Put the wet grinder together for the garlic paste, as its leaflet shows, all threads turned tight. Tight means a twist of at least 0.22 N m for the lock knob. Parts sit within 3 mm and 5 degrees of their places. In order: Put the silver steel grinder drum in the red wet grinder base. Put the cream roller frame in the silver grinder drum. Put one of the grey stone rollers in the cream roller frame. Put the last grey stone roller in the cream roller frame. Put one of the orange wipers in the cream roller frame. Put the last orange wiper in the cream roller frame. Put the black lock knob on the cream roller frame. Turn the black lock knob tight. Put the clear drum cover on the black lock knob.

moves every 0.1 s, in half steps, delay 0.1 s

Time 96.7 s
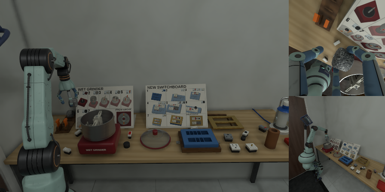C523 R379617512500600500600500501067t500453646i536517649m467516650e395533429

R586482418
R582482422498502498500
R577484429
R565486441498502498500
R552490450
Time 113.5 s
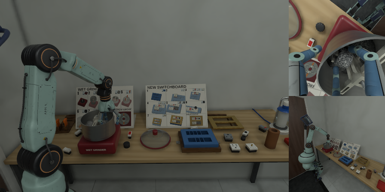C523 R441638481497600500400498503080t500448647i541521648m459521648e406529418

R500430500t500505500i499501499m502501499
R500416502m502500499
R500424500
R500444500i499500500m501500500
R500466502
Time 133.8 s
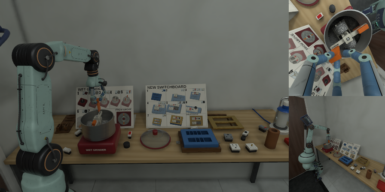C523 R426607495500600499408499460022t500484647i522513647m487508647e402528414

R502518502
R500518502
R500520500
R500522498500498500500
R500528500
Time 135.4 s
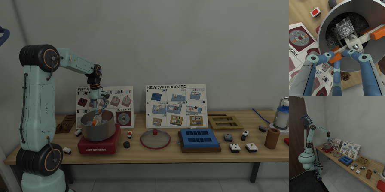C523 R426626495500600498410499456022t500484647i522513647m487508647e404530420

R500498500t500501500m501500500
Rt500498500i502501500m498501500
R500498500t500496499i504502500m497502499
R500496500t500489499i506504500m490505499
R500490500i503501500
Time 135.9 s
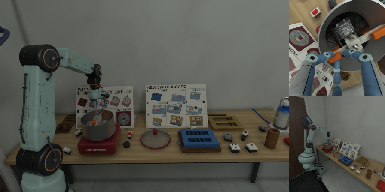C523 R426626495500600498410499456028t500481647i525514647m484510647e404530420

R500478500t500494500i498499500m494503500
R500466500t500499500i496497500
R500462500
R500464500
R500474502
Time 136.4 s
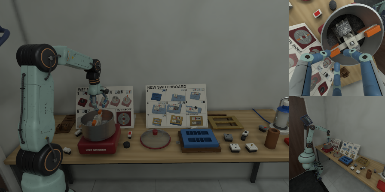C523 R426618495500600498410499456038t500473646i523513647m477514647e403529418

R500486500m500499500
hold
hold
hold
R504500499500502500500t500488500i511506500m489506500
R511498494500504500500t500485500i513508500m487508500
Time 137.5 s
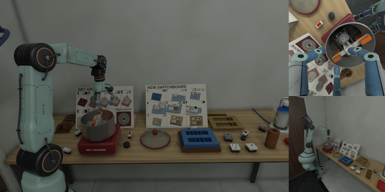C523 R437613489499600499405499468066t500458646i535521647m465521647e403528414

R596498446500530498500
R592520449500528498500
R579546457500524498500
R558576468500518498500
R539600476500514498500
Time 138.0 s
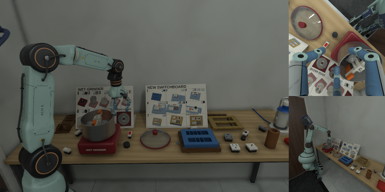C523 R461618476499600500400499493066t500458646i535521647m464521647e407528414

R520612487
R507614495500502498500
R500614498
R498606498
R498582498
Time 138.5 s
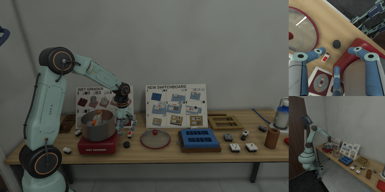C523 R465649474500600499400500498066t500458646i536521647m464520647e416533424

R500560498
R500536500
R500518500
hold
hold
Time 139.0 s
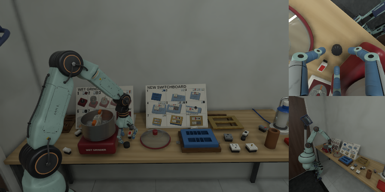C523 R466661474500600500400500498066t500458646i536521647m464520647e422538430

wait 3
R498504500t500505500i496497500m504498500
R498510502
R500522502t500505500i496497500m504497500
R500534502t500505500i495497500m504497500
R498540500t500505500i495497500m504497500
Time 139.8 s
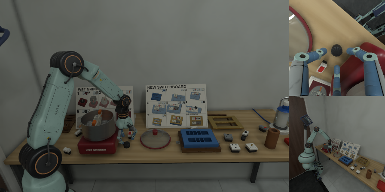C523 R465663474500600500400500498058t500463646i532518647m468519647e423539431

R500538500t500505500i495497500m505498500
R500526500t500505500i495497500m505498500
R500514502t500505500i495497500m505498500
R500506500t500505500i495497500m504497500
Rt500505500i495497500m504497500
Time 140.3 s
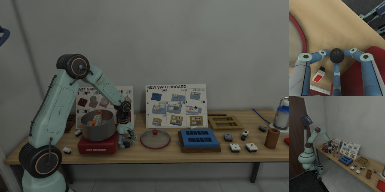C523 R465672474500600500400500498043t500471646i525514647m474515647e426543435

Rt500505500i495497500m504497500
Rt500501499i498499499m502499499
Rt500510496i486492493m513493494
Rt500519491i475486485m525486486
Rt500525487i469482479m531482480
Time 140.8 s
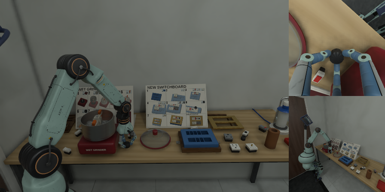C523 R465672474500600500400500498034t500475646i521512646m478513646e426543436

Ri470483480
Rt500524488m529483481
hold
R500496500
R500488500
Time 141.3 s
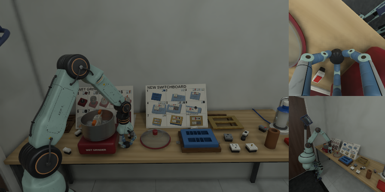C523 R465672474500600500400500498032t500476645i521511646m479513646e426543436

R500470500
R500452500
R500426502
R500404502
R500390500
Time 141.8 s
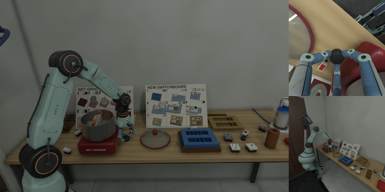C523 R465658475500600500400500498032t500476645i521511646m479513646e421538430

R500386500i469484481m528482482
R494384503498496502500
R487384506498490502500
R471392508500478500500
R453402511500466500500
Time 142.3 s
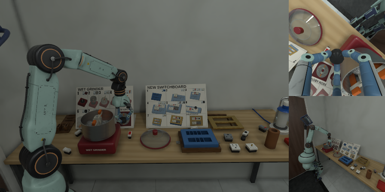C523 R463626475500600500400500492032t500476645i521512646m479513646e410530417

R429420514498450502500
R410440518498438502500
R400460520500430502500
R398474520500428502500
R412482518500438502500
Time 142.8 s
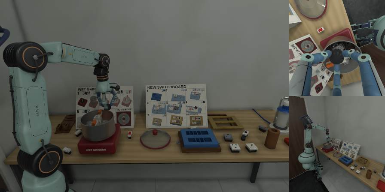C523 R440608479501600500419501442032t500476645i521512646m479513646e400525406

R429488516500450502500
R451500511500466502500
R469510506498480502500
R484512504500490502500
R496510501
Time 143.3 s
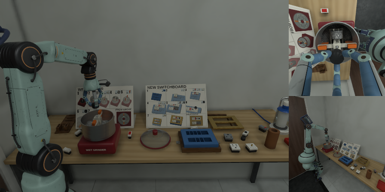C523 R426607482501600500444500417032t500476645i521512646m479513646e398525402

R500506500
R500502500
hold
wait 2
R500504500
R500512500
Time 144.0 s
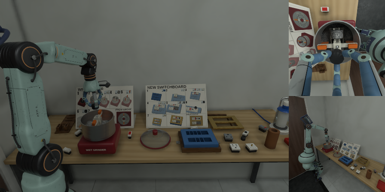C523 R426608482500600500444500417032t500476645i521512646m479513646e398525402

R500524500
R500534498498500500500
R500536498
R500534498
R500528498
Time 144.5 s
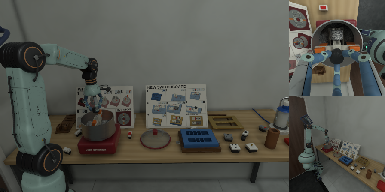C523 R426615482500600499444499417032t500476645i521512646m479513646e399525404

R500520498
R500514500
R500508500
R500504500
Rt500523489m528481482
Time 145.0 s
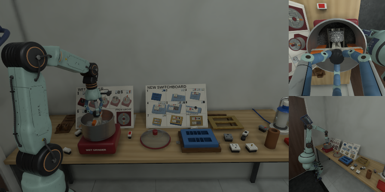C523 R425620481500600500444500417032t500476645i521512646m479513646e399525406

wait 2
R500502500500526500500
R500502500500556500500
R500502500500582500500
R500502500500600500500
R500502500500608500500
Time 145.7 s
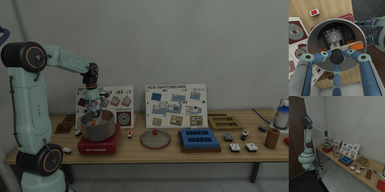C523 R425620481500600500418500443032t500476645i521512646m478512646e399525406

R500502500498610498500
R500502500498612498500
R500502500500612500500
R500502500500610500500
R500502502500610500500
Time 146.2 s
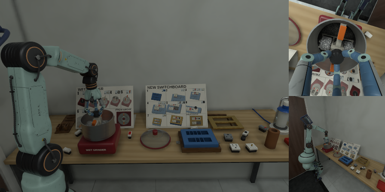C523 R425620481500600500409500541032t500476645i521512646m478512646e399525406

R500502502500608498500
R500502500498608498500
R500502502498608500500
R500502502500608500500
R500502500500610498500
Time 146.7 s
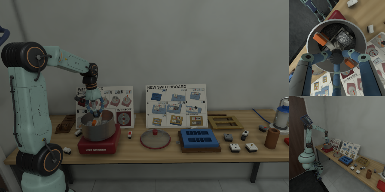C523 R425621482500600499489501599032t500476645i520511646m478512646e400525406

R502502500500608498500
R502502500500608500500
R502502500500608500500
R500502500500608498500
R500502500500610498500
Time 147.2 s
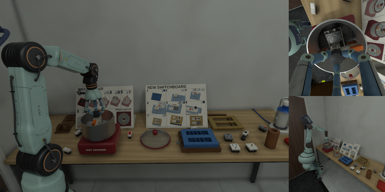C523 R425621482500600500580501560032t500476646i520511646m478512646e400525406

R502502500500608500500
R502502500500608500500
R500502500498608498500
R500502500498608498500
R500502500500608498500
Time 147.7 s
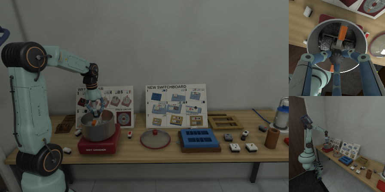C523 R425621482500600500592500460032t500476645i520511646m478512646e400525406

R500502500500606498500
R500502500500596500500
R500502500500582500500
R500502500500566500500
R500502500500550500500
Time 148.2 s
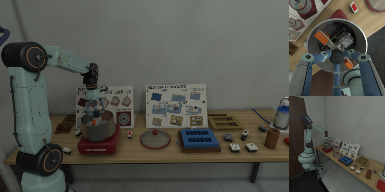C523 R426621482500600500523500403032t500476645i520512646m478512646e399525406

R500502500498528500500
hold
hold
Rt500518492i477487487m523486487
Rt500506498i492495497m508495497
Rt500499500i501500500m499500500
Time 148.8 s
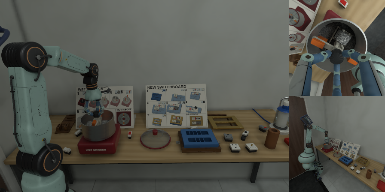C523 R426621481500600500499500400033t500476645i520512646m478512646e400525406

R500502500500494500500t500497500i502502500m497501500
R500502500500472500500t500496500i503502500m497502500
R500502500500446500500m498501500
R498502500500420500500
R498500500500402502500i503501500m499501500
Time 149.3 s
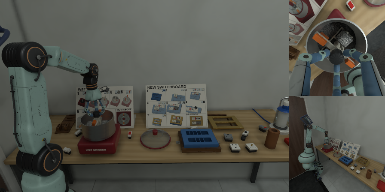C523 R426621481500600499527499404041t500471646i524514646m474514646e400525406

R500500500500394502500t500499500
R502500500502392502500i502502500
R500500500500390502500t500499501
R500500500500390502500t500499501
R500500502500392502500m499501501
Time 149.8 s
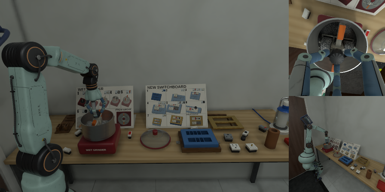C523 R425621481500600499596500473045t500470646i526516646m474515646e400525406

R500500500500392502500
R500500500502392502500
R500500500502394502500
R500500500500390500500
R500500500500390500500
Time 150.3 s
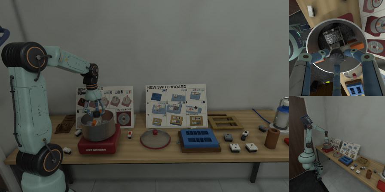C523 R425621482500600500572500569046t500469647i526516646m473516647e400525406

R500500500500394502500
R500500500500392502500
R500500500500392500500
R500500500500392500500
R500500500500392502500
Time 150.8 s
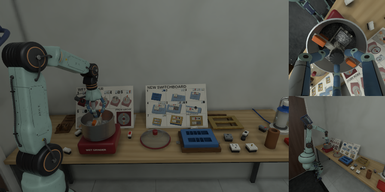C523 R425621482500600500477500597046t500469647i526516646m473516647e400525406

R500500500500394502500
R500500500500394500500
R500500500500392500500
R500500500500392502500
R500500500500390502500
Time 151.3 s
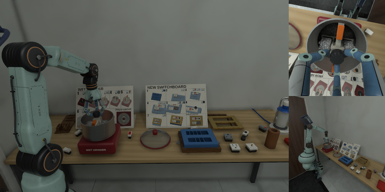C523 R425621482500600499405500530046t500469647i526516646m473516647e400525406

R500500500502390502500
R500500500502396502500
R500500500500404500500
R500500500500416500500
R500500500500432500500
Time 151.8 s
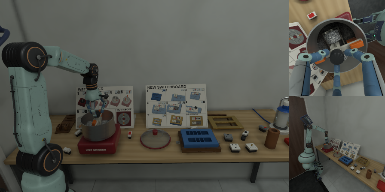C523 R425621482500600499422500438046t500469647i526516646m473516647e400525406

R500500500500452500500
R500500500500474500500
hold
hold
Rt500506500i496497501m506496500
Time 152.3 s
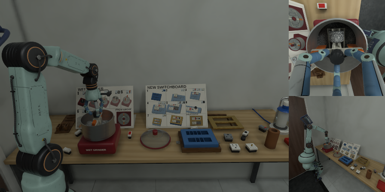C523 R426621482500600499444500417046t500469647i526516646m473516647e400525406

Rt500512500i491494501m511493500
Rt500513500i490494501m511493500
R500500500500504500500t500507500i489493500m506497500
R500500500500526500500t500510495i488493493m514492493
R500502500500552500500t500519489i476486484m525485484
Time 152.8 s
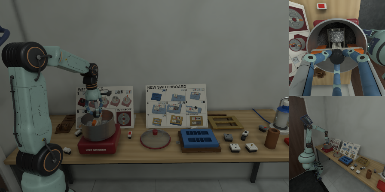C523 R426621482500600499441500419034t500476649i522512649m478514649e400525406

R500502500500580500500t500527484i467482475m533480475
R500500500500600500500t500521489i474486484m526483483
R500498500500606498500i473486484
R500498500500608498500t500523488i470485481m528481481
R500498500500608500500t500525486i468484478m530480478
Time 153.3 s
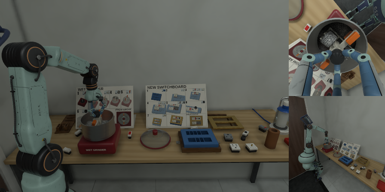C523 R425621482500600500400500491032t500477647i522511647m480513647e400525406

R500498500500608500500
R500498500498608498500i468484479m530480479
R500498500498610498500t500525487
R500498500500610500500
R500498500500610500500
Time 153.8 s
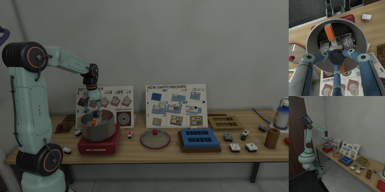C523 R425621481500600499442500582032t500477646i522511647m480513647e400525406

R500498500500608498500
R500498502500608498500
R500498502500608500500
R500498502498606500500
R500498502498610498500
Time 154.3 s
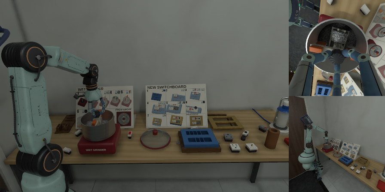C523 R425622481500600500541500591032t500476646i521511647m479512647e400525406

R500498500500608498500i468485479m530479479
R500498500500608498500
R502498500500610500500
R502498500500608500500
R500498500500608498500
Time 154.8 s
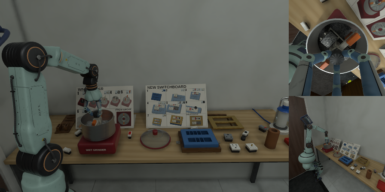C523 R425622482500600500599500511032t500476646i521512646m479512647e400525406

R500498500500608498500
R500498500500608500500
R500498500500610500500
R500498500498606498500
R500498500498596498500
